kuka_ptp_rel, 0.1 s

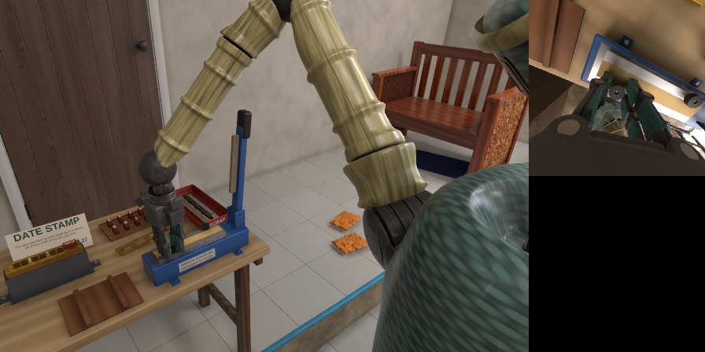R joints 165 38 -20 122 -49 -39 -118, 520 -532 92, -2 0 -100, -80 -60 2, 26. Torso joints 582. Base. Camera 415 259 695, -16 -87 -46, -98 18 0

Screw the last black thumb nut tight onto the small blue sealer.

PTP_REL {A1 -0.64, A2 -1.54, A3 -0.69, A4 -0.09, A5 2.80, A6 1.21, A7 5.63}
GRIP(13.0)
